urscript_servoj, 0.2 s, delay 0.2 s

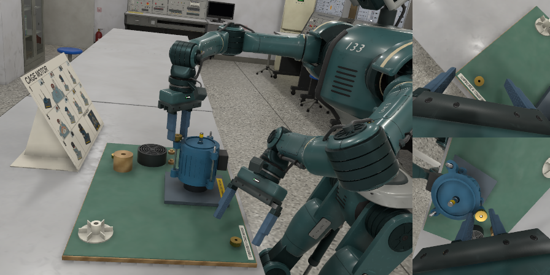R joints 89 14 -93 78 -90 87 -68, 506 -25 175, 0 0 -100, 74 67 0, 34. L joints 73 47 -111 130 -147 93 128, 372 224 63, 44 31 -84, 57 -82 0, 110. Torso joints 428. Base. Camera 571 962 540, -13 -93 -35, -99 10 11
servoj([1.5616, 0.2456, -1.6246, 1.3569, -1.5654, 1.5143, -1.1926]) # right
rq_move(176) # right
servoj([1.2811, 0.8243, -1.9338, 2.2770, -2.5742, 1.6317, 2.2351]) # left
rq_move(0) # left
set_torso([0.428])
set_base([0.000, 0.000, 0.0000])

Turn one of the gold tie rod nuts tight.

servoj([1.5578, 0.2461, -1.6187, 1.3568, -1.5704, 1.5193, -2.1032]) # right
